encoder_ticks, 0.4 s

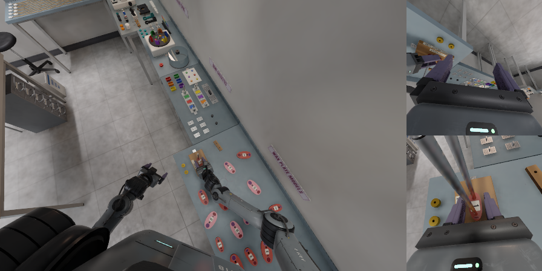R joints 23 8 -98 57 22 -14 -132, 379 99 37, 56 56 -61, 70 -71 0, 44. L joints -52 14 0 128 0 -50 1, 230 292 183, 44 5 -90, 19 97 15, 94. Torso joints 657. Base. Camera 213 18 984, 34 11 -93, 32 -95 0
2313,2144,929,2699,2304,1885,551,44,1458,2208,2050,3503,2044,1477,2055,94,657,0,0,2048

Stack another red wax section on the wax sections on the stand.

2304,2234,909,2842,2343,1839,517,53,1457,2208,2050,3503,2044,1477,2055,94,657,0,0,2048
